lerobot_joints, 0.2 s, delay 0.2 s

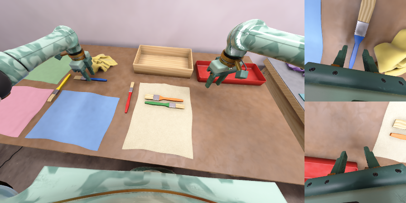R joints 99 48 -92 97 121 -105 62, 527 -256 99, -1 -1 -100, -34 94 0, 45. L joints 85 44 -79 61 112 -103 -44, 605 383 33, -1 1 -100, 100 -5 -1, 40. Torso joints 259. Base. Camera 169 4 480, 54 3 -84, 6 -100 0
{"right_j1.pos": 98.7, "right_j2.pos": 47.8, "right_j3.pos": -92.3, "right_j4.pos": 97.0, "right_j5.pos": 121.3, "right_j6.pos": -105.1, "right_j7.pos": 62.5, "right_grip.pos": 41, "left_j1.pos": 84.9, "left_j2.pos": 43.9, "left_j3.pos": -78.7, "left_j4.pos": 61.4, "left_j5.pos": 111.8, "left_j6.pos": -102.9, "left_j7.pos": -43.8, "left_grip.pos": 37, "t1.pos": 259.3, "forward.pos": 0.0, "left.pos": 0.0, "turn_left.pos": 0.0}

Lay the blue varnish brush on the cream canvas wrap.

{"right_j1.pos": 98.7, "right_j2.pos": 47.8, "right_j3.pos": -92.3, "right_j4.pos": 97.0, "right_j5.pos": 121.3, "right_j6.pos": -105.1, "right_j7.pos": 62.5, "right_grip.pos": 41, "left_j1.pos": 82.8, "left_j2.pos": 42.7, "left_j3.pos": -78.2, "left_j4.pos": 58.5, "left_j5.pos": 109.6, "left_j6.pos": -100.1, "left_j7.pos": -47.2, "left_grip.pos": 37, "t1.pos": 259.3, "forward.pos": 0.2, "left.pos": -0.2, "turn_left.pos": 0.0}
